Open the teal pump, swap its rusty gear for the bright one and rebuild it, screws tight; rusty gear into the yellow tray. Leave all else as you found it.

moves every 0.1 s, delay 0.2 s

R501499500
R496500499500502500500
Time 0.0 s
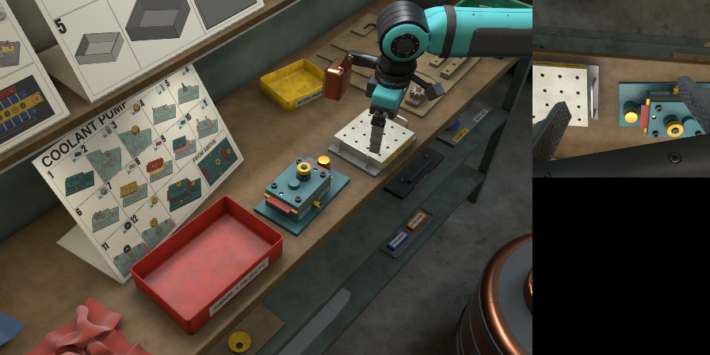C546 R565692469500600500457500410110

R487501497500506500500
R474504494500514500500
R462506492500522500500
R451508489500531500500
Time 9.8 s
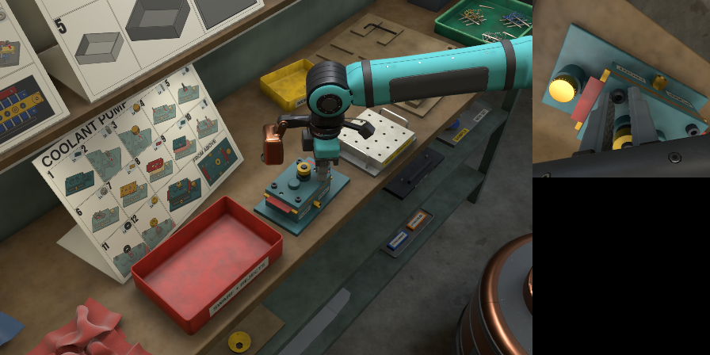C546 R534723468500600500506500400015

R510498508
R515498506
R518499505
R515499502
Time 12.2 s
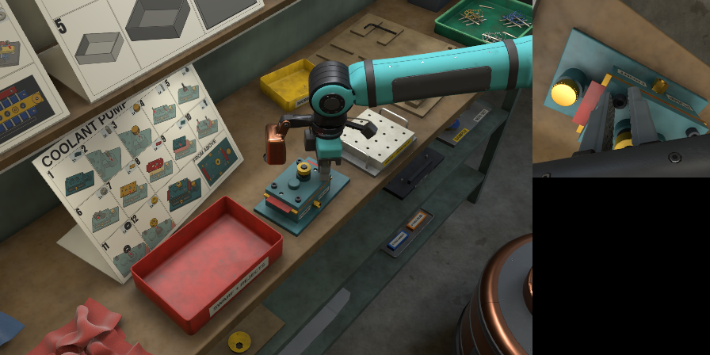C546 R536723468500600500506500400016

R495499497
R491499497
R490499500
R495499504
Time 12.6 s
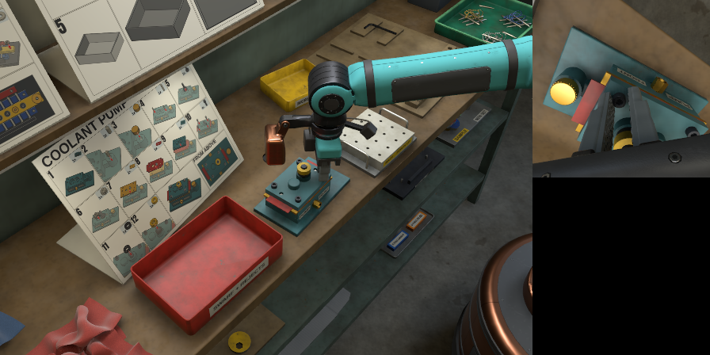C546 R535722468500600501506501400016

R504498506
R512498507
R517498505
R517498504
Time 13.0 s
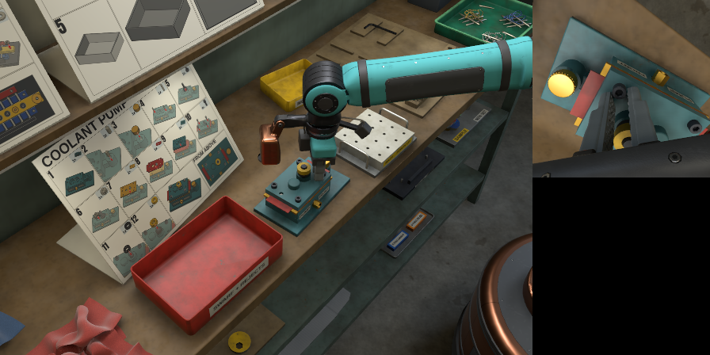C546 R534723469500600500506500400016

R513499501
R506499497
R498499495
R491499494
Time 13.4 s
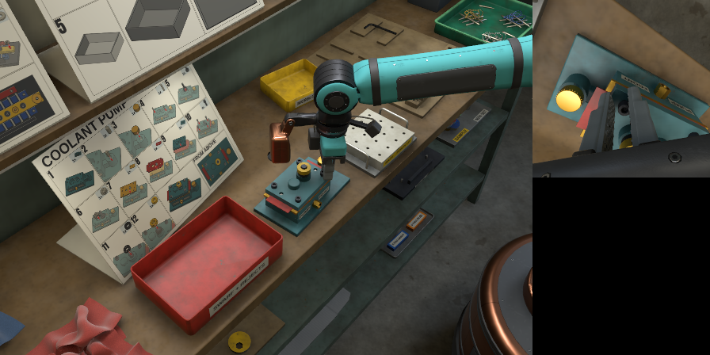C546 R539723469500600500506500400015

R487499495
R486499497
R490499501
R496499504
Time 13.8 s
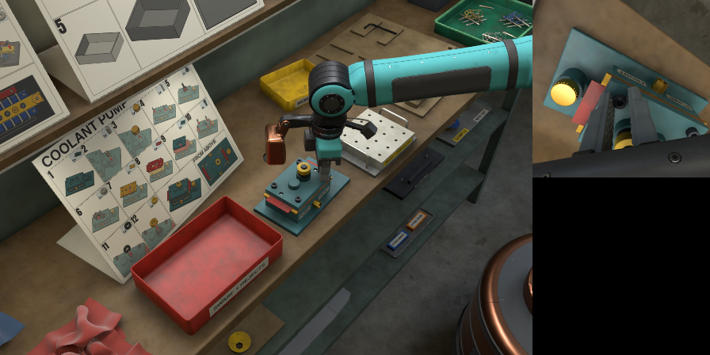C546 R535723468500600500506500400016

R504498507
R510498507
R511498503
R508498499
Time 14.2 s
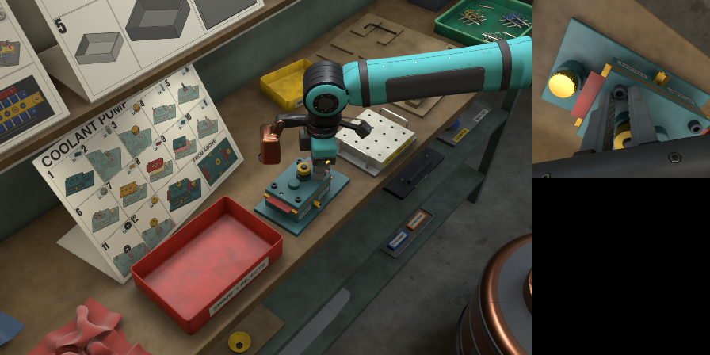C546 R534723469500600500506500400016

hold
hold
hold
R501499500500500500485
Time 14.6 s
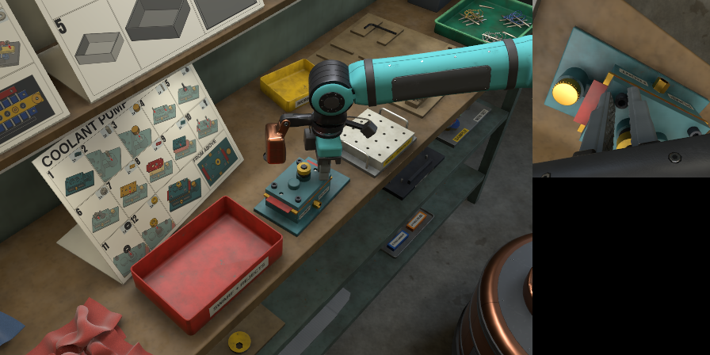C546 R536723469500600500506500400015

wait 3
R501498501
R501497501
R501496501
hold
hold
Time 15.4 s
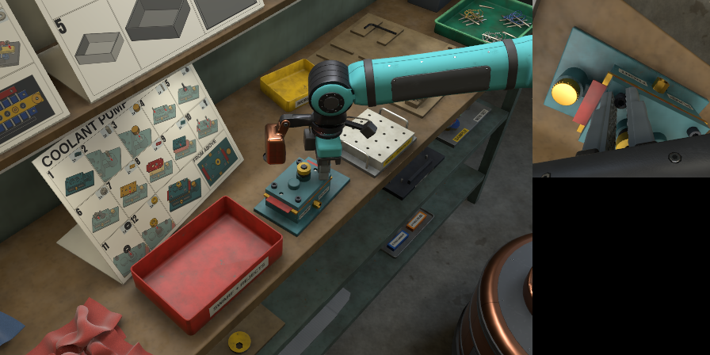C546 R536723468500600500506500400012

R501497501
R501498501500500500515
R501498501500500500503
R501498500
R501499497
R501499495
R496499495
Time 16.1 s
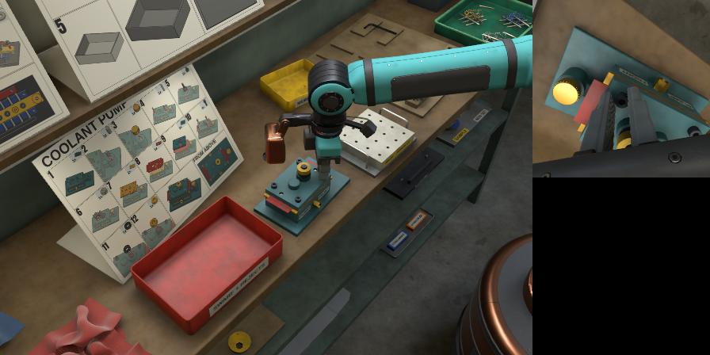C546 R536722468500600500506500400015

R491499497
R491499500
R496499504
R505498506
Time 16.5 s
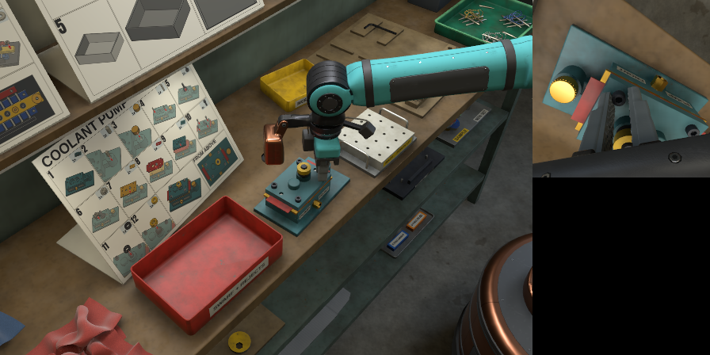C546 R534722468501600500506500400015

R512498507
R516498506
R516498504
R512499500
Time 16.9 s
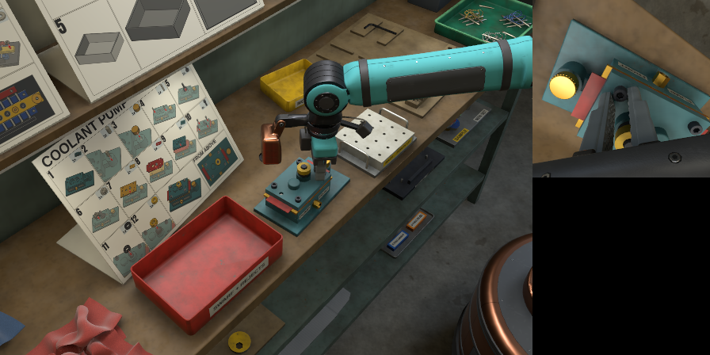C546 R535723469500600500506500400015

R506499497
R498499494
R491498494
R487498495
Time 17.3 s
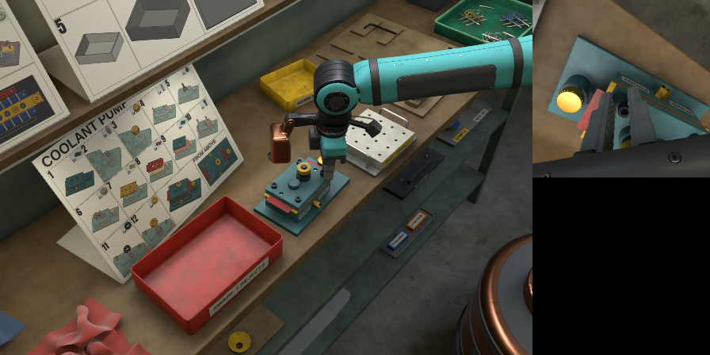C546 R538723469500600500506500400015

R486498497
R490499501
R496499505
R505498507
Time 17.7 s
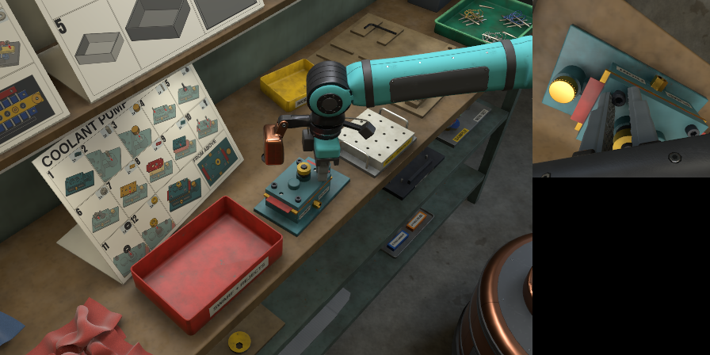C546 R534723468500600500506500400015

R512498507
R516498505
R516498504
R512499500
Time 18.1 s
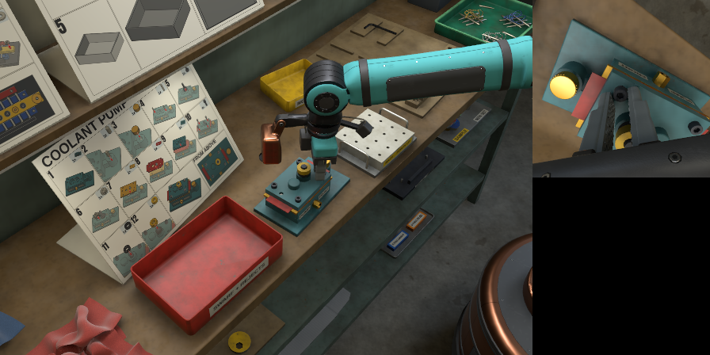C546 R535723469500600500506500400015

R506499497
R498499494
R492498494
R492498498
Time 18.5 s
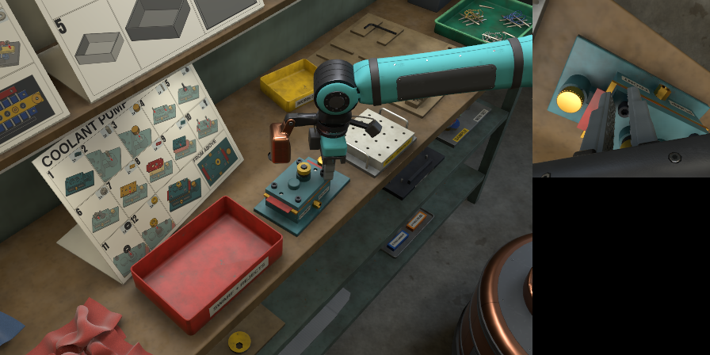C546 R538723469500600500506500400015

R496498502
hold
R501499502
hold
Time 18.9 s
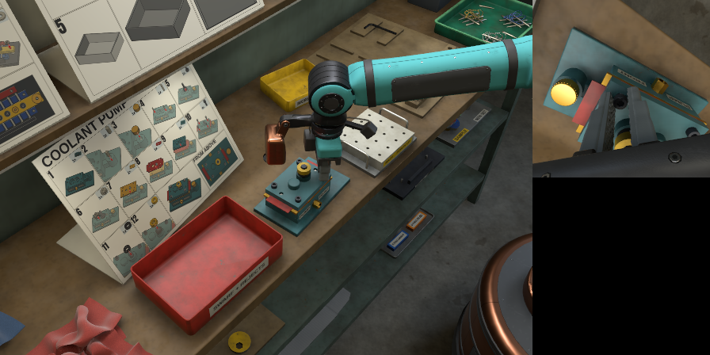C546 R536722468500600500506500400015

R501499501500500501485
hold
hold
hold
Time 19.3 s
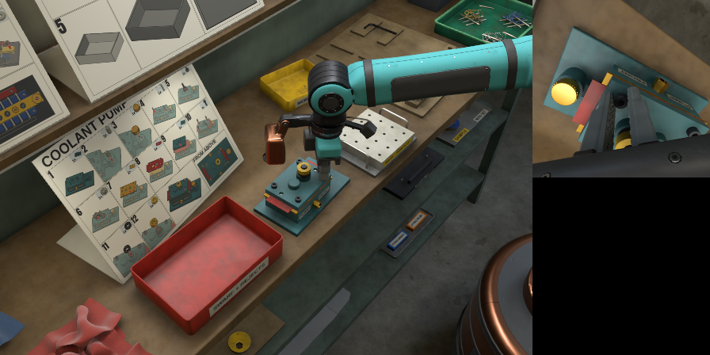C546 R536723468500600500506500400012

hold
R501497501
R501496501
hold
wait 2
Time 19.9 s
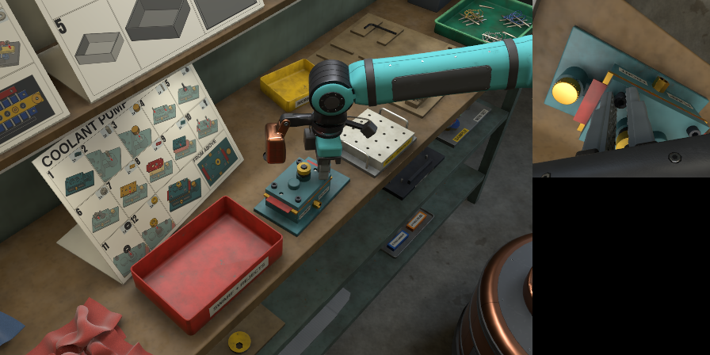C546 R536722468499600500506500400012

R501500500
R501500500500500500514
R502500500500500500509
hold
hold
